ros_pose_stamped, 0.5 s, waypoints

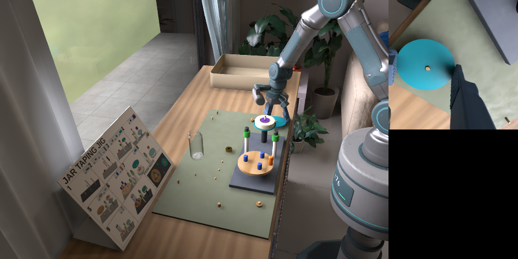R 356 -372 28, 18 3 -98, 97 16 18, 86. Base. Camera 677 841 856, 1 -82 -57, -100 4 -8
pose: {position: {x: 0.3557, y: -0.3716, z: 0.0284}, orientation: {x: 0.642, y: 0.761, z: 0.071, w: 0.058}}
gripper: {position: 0.0859}
base: {forward: 0.0000, left: 0.0000, turn_left: 0.000}

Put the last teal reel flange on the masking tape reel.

pose: {position: {x: 0.3557, y: -0.3717, z: 0.0383}, orientation: {x: 0.642, y: 0.761, z: 0.071, w: 0.058}}
gripper: {position: 0.0780}
